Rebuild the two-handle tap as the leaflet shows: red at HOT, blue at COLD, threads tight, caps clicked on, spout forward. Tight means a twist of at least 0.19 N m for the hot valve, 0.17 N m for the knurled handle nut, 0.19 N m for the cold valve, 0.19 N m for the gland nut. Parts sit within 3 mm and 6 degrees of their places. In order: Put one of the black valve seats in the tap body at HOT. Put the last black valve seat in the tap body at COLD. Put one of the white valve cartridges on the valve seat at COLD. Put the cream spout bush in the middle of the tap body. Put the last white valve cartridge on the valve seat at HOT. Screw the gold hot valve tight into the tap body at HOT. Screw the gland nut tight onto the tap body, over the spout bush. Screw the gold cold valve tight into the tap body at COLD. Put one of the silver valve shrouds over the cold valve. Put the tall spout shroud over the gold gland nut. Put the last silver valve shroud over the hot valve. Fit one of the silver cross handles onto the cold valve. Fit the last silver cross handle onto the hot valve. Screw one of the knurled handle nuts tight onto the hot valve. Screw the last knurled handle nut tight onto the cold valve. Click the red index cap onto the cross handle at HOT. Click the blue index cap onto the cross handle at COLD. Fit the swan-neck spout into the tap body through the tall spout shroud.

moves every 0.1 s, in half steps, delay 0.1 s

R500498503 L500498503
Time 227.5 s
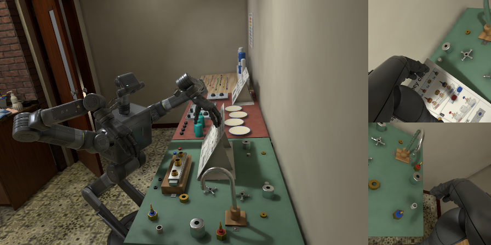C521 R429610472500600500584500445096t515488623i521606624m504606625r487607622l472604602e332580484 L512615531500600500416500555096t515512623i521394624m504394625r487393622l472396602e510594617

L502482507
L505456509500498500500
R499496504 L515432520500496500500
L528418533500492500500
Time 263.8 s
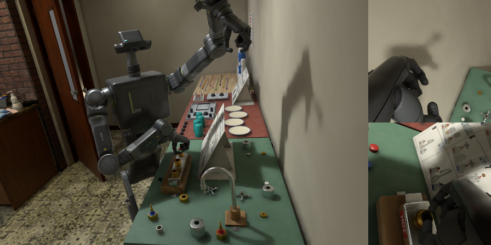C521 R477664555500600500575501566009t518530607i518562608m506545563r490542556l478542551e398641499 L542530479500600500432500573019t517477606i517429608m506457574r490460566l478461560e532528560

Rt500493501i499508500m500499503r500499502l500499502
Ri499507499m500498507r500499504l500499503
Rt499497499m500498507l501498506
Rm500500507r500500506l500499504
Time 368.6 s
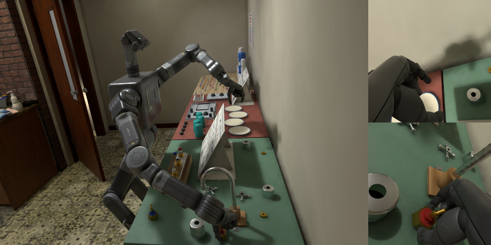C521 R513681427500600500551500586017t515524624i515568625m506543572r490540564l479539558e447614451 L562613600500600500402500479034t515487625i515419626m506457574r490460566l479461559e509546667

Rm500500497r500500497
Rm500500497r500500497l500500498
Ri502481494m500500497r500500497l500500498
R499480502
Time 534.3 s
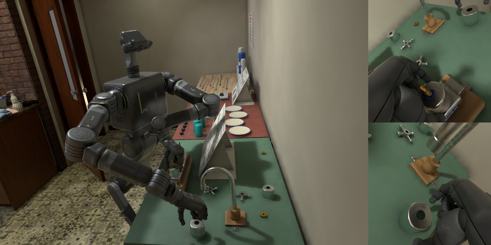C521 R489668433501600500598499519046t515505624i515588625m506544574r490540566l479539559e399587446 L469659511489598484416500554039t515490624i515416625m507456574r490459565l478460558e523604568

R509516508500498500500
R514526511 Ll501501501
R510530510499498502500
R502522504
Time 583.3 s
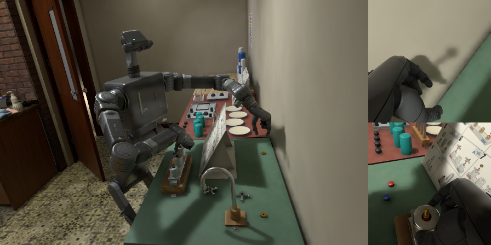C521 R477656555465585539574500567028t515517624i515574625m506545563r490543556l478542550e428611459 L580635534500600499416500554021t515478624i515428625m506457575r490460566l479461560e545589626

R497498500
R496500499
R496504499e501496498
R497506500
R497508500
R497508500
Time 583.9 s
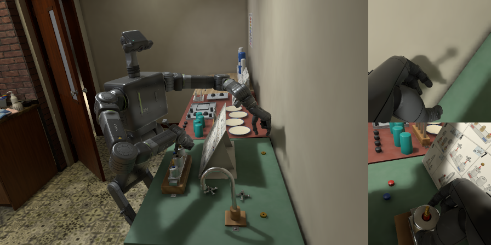C521 R477657555465585539574500567028t515517624i515574625m506545563r490543556l478542550e428611458 L580635534500600499416500554021t515478624i515428625m506457575r490460566l479461560e545589626

R498508499t502518496i501483496
R498508499
R497506500
hold
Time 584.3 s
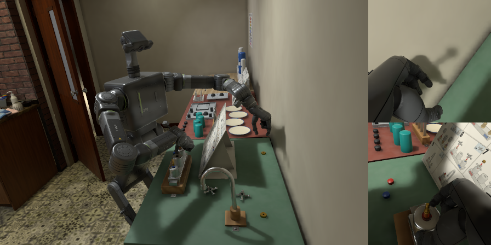C521 R477659555465585539574500567028t516517624i514574625m506545563r490543556l478542550e427612459 L580635534500600499416500554021t515478624i515428625m506457575r490460566l479461560e545589626

hold
R497500500t501514498i502487498
Rt500505500i500496500
Rt500499500i500501500
Rt500499500i500501500
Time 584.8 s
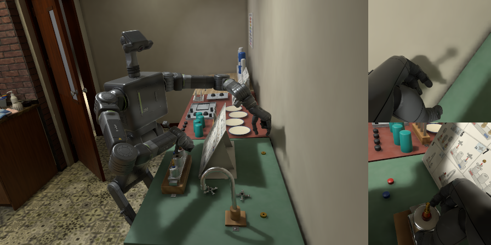C521 R477659555465585539574500567030t516515624i514575625m506545563r490543556l478542550e427612459 L580635534500600499416500554021t515478624i515428625m506457575r490460566l479461560e545589626

Rt500498500i500502500
Rt500498500i500502500
Rt500495500i500506500m500499502r500499501l500499501
Ri501507500m500499505r500499502l501497503
Rm500500506r500498506l500499504
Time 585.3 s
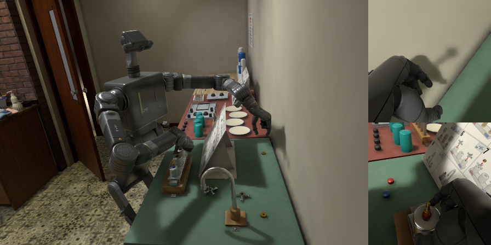C521 R477660555465585539574500567037t516511624i514581625m506545565r490542557l478540552e427612459 L580635534500600499416500554021t515478624i515428625m506457575r490460566l479461560e545589626

Rt499499500m500500506r500499504l501499503
Rm500500505r500499507l501500505
Rm500499505r500499505
Rr500499503l500500504
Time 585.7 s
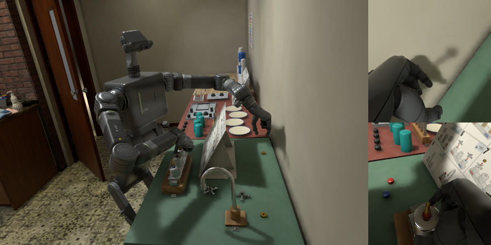C521 R477659555465585539574500567040t515509624i515584625m506544571r490541563l479539557e427612459 L580635534500600499416500554021t515478624i515428625m506457575r490460566l479461560e545589626

Rr500500502
Rr500500501
R498494499t500503500i500497500
R498470496t500508500i500492500
R497444487498500499500t500503500i500496500 L495494496
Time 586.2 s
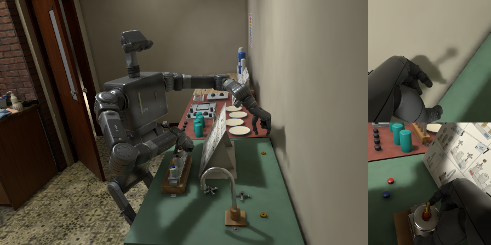C521 R477659555465585539574500567037t515511624i515582625m506544574r490540566l478539559e427611458 L580635534500600499416500554021t515478624i515428625m506457575r490460566l479461560e545589626

R494432459495500496500t500505500i500495500r500500499 L486480476500498500500
R490436430493500492500t500501500i500498500r499500500 L472464452500496500500
R487452407492500491500t500503500i500495500r500500501 L454462429500494500500
R486468396489500491500t500504500i500496500r500500501 L439468417500492500500
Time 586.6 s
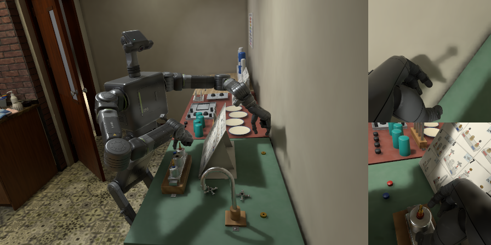C521 R476646544469588536575500567029t515516624i515576625m506544574r490540566l478539559e419602452 L576631527500600499415500553021t515478624i515428625m506457575r490460566l479461560e546587617

R486480391488500490500t500504500 L423478414501492498500
R486486391488498490500t500501500i500498500e421464480 L415486424501492498500
R487494392488498490500t501507499i501491499m500500499r500500498l501500499e425466485 L408496433500492500500
R490496392488500490500t500502500i500499500m500500501r500500499l501500500 L403506442500492500500
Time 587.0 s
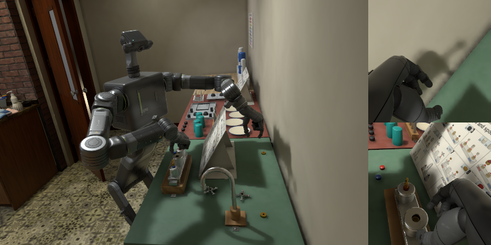C521 R474642524474592529574500567024t515519624i515573625m506544574r490540566l478539559e406596448 L562627512500600500412500548021t515478624i515428625m506457575r490460566l479461560e544585604

R489500393488500490500m500500501 L401518451500492500500
R487504392488500490500i499504500r500500501 L398526458500492500500
R487506392488500490500 L398538467500492500500
R489508393488500490500 L402546472500494500500
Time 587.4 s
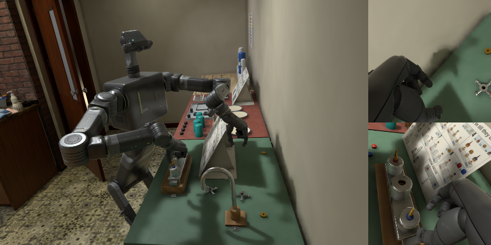C521 R471643497483596520575500567021t515521624i515572625m506544575r490540566l479539559e388591447 L539632500500600500409500542021t515478624i515428625m506457575r490460566l479461560e538589585

R489510396488498490500 L407558478500496500500
R489512396488500490500 L415568485500496500500e464548453
R490512394486500489500 L424580490499496502500e463552460
R489514396486500489500 L437588492499496502500e469532465
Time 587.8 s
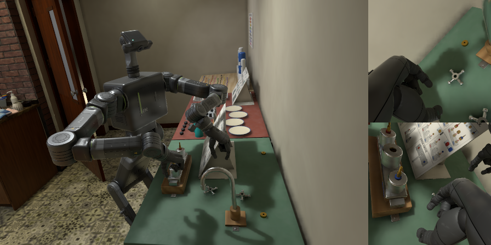C521 R469646474490599511575500567021t515521624i515572625m506544575r490540566l479539559e380589449 L520645495500600500408501539021t515478624i515428625m506457575r490460566l479461560e531598576

R489518396488500490500 L450598495
R488522400489500491500e490498502 L466600498500498500500
R490522414489500491500e497496500 L479596501
R493522435491500492500 L490578502
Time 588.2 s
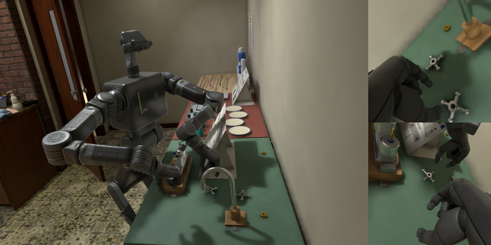C521 R466650451497600503574500567021t515521624i515572625m506544575r490540566l479539559e378589449 L510666494500600500407500537021t515478624i515428625m506457575r490460566l479461560e525606572

R498514468 L496544502
L500514503
R499496504
hold
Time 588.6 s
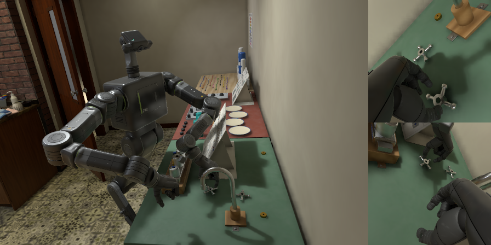C521 R466653445500600500574500567021t515521624i515572625m506544575r490540566l479539559e379589449 L509675493500600500407500537021t515478624i515428625m506457575r490460566l479461560e523609571

hold
hold
R502498504
R503498505
hold
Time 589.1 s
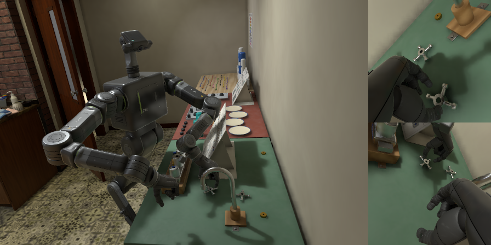C521 R466653445500600500574500567021t515521624i515572625m506544575r490540566l479539559e378589449 L509675494500600500407500537021t515478624i515428625m506457575r490460566l479461560e523609572

hold
hold
L499512507
L500528510
L500534510
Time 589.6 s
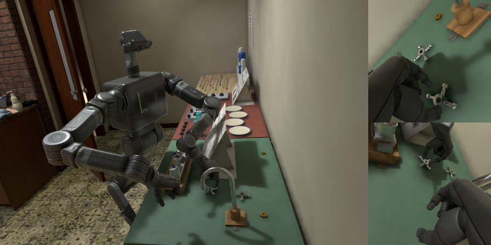C521 R466653445500600500574500567021t515521624i515572625m506544575r490540566l479539559e379589449 L509675494500600500407500537021t515478624i515428625m506457575r490460566l479461560e523609572

L499528504
L497516503
hold
hold
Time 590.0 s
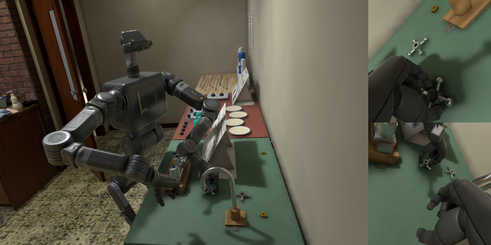C521 R466653445500600500574500567021t515521624i515572625m506544575r490540566l479539559e379589449 L509682495500600500407500537021t515478624i515428625m506457575r490460566l479461560e522612572

Lt500497500i500503500
Lt500495500i500505500
Lt500495500
Lt500495500i500505500
Lt500496500i500505500
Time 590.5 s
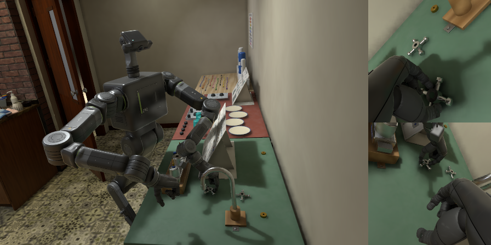C521 R466653445500600500574500567021t515521624i515572625m506544575r490540566l479539559e379589449 L509682495500600500407500537014t515474624i515432626m506457575r490460566l479461560e522612572

Lt500496500i500505500
Lt500501500
Lt500495498i500506498m500500499l500500499
Lt501489497i501510497m500500497r500500497l500500497
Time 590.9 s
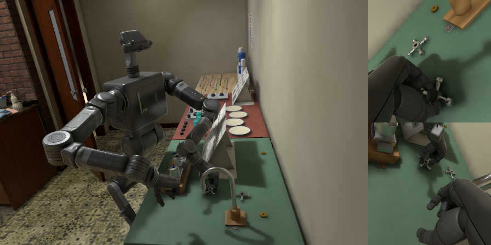C521 R466653445500600500574500567021t515521624i515572625m506544575r490540566l479539559e379589449 L509682495500600500407500537011t515472625i515436626m506457575r490460566l479461560e522612572

Lt501484496i502513496l501500497
Lm500500497r500500497
Li502514496m500500497r500500497l501499497
Lt500491497i501510497m500500497
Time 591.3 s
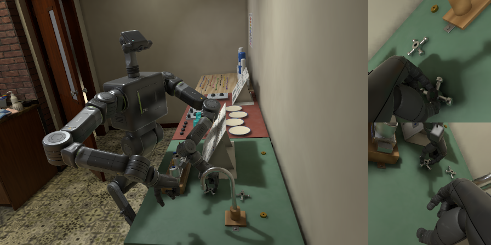C521 R466653445500600500574500567021t515521624i515572625m506544575r490540566l479539559e379589449 L509682495500600500407500537008t515470624i515436625m506456571r490460562l479461556e522612572

Lt501495499i501506499m500500497r500500497l500500498
Lm500500497r500499497l500500498
L499492502i501506498m500500497
L495468503500502500500t500493498m500500497l500499499
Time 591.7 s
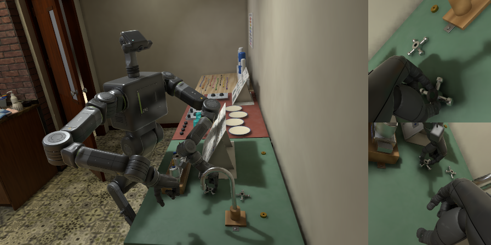C521 R466653445500600500574500567021t515521624i515572625m506544575r490540566l479539559e379589449 L509681495500600500407500537010t515471624i516436626m506456567r490459559l479460553e522612572

L487438507500504500500
L473418514500510500500m500499499r499498500
L455412520500516500500i501507498
L441416525500522500500t501492498i501509498m500499499r500499499l500499499e514468501
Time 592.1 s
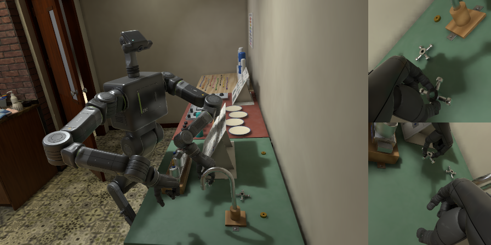C521 R466653445500600500574500567021t515521624i515572625m506544575r490540566l479539559e379589449 L504667497500600499410500543010t515471624i515436625m506456565r490458558l478459553e526605573

L435422527500526500500t501490498i501510498r500499498l500499498
L429428530500528500500t501488497i501511497m500500499
L426432530500528500500t501487497i502513496m500500499
L422438532502528501500t501486496i502514495e499446476
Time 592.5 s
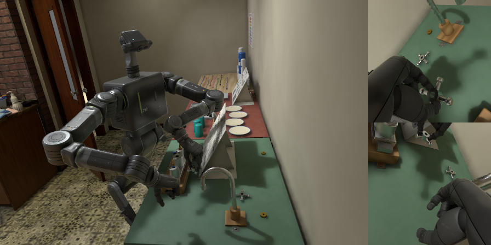C521 R466653445500600500574500567021t515521624i515572625m506544575r490540566l479539559e379589449 L491653502500600499418501558009t515470624i515436625m507455564r490457557l478458551e528600572

L422442532502530501500
L421450531502530501500r500500499
L424460531502528501500i502513496
L444482524500520500500e484504482
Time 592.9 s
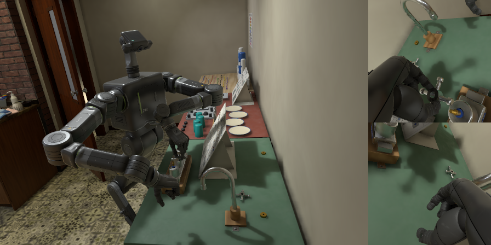C521 R466653445500600500574500567021t515521624i515572625m506544575r490540566l479539559e379589449 L473641509500600500434500575009t515470624i515437625m507455563r490457556l478458551e526590567

L469502516500512500500e491518492
L487508507500506500500e493518497
hold
L499498502
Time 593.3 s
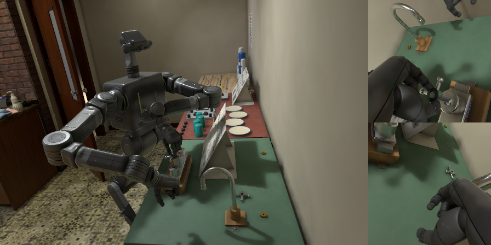C521 R466653445500600500574500567021t515521624i515572625m506544575r490540566l479539559e379589449 L469642511500600499439501579009t515470624i515437625m507455563r490457556l478458551e525593566

hold
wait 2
L501500506500502500500
L501504506500504500500
L502512504
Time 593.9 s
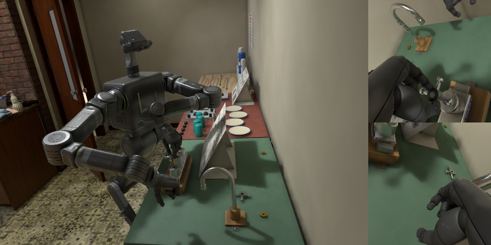C521 R466653445500600500574500567021t515521624i515572625m506544575r490540566l479539559e379589449 L469642511500600500439500579009t515470624i515437625m507455563r490457556l478458551e525593566

L500518503
L500520503
L499518502
Lt501488497i502511497
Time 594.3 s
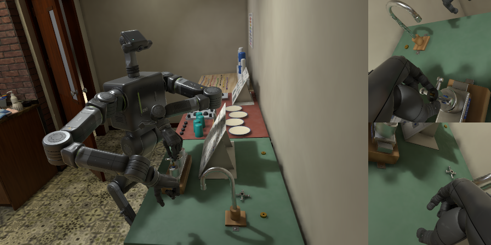C521 R466653445500600500574500567021t515521624i515572625m506544575r490540566l479539559e379589449 L469646511500600500440500580009t515470624i515437625m507455563r490457556l478458551e525594567

Lt500493498i501507498
L500498503t500494499i501506499r500500501
Lm500500501l501500501
hold
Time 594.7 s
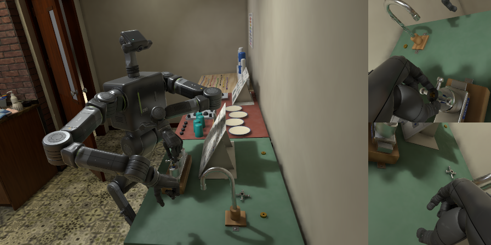C521 R466653445500600500574500567021t515521624i515572625m506544575r490540566l479539559e379589449 L469647511500600500440500580009t515470624i515436625m507455563r490457556l478458551e525595567

Lm500500502r500500501
hold
L499500502
L499504502
L499506504
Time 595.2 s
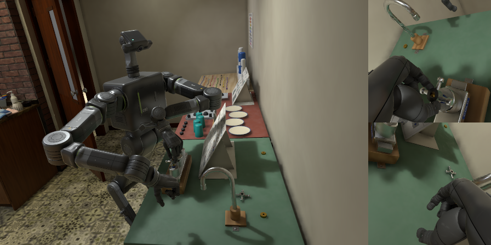C521 R466653445500600500574500567021t515521624i515572625m506544575r490540566l479539559e379589449 L469648511500600500440500580010t515470625i515436626m507455565r490457557l479458552e525595567

L499506504
L500508503
L500508503
L500508503
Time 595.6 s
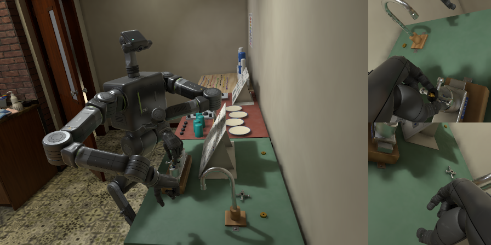C521 R466653445500600500574500567021t515521624i515572625m506544575r490540566l479539559e379589449 L469650511500600500440500580010t514470625i515436626m507455565r490457557l479458552e525596567

L500508503
L500506503
L499506502
L499506502
